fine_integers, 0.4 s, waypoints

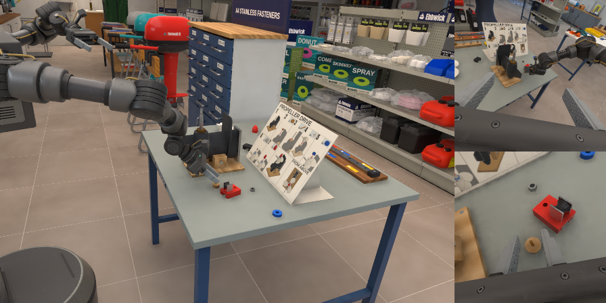R 662 -452 43, 59 -45 -67, -60 -80 0, 34. L 443 57 469, 41 -84 -36, -89 -46 6, 110. Base. Camera -63 -1344 676, 60 69 -41, 77 -64 6
66221,-45246,4279,25163,-8388,11199,3365,44329,5717,46892,18783,-10890,12434,11000,0,0,0

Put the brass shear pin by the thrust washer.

66237,-45254,4247,25164,-8391,11204,0,44333,5738,46887,18778,-10893,12433,11000,0,0,0
